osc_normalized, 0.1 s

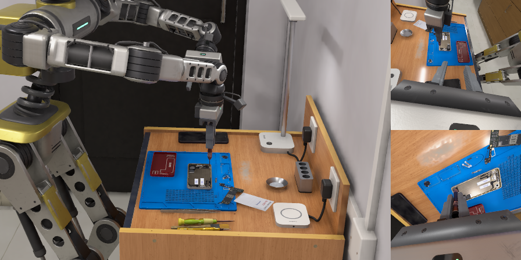R 465 53 84, 0 0 -100, 2 -100 0, 11. L 380 235 184, 0 -80 -60, -100 0 0, 40. Base. Camera 797 -1607 825, -20 90 -38, 97 23 3

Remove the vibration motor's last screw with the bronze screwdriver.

[0.000, 0.002, -0.001, -0.007, 0.001, -0.329, 1.00, 0.000, 0.000, 0.000, 0.000, 0.000, 0.000, 0.28, 0.000, 0.000, 0.000]
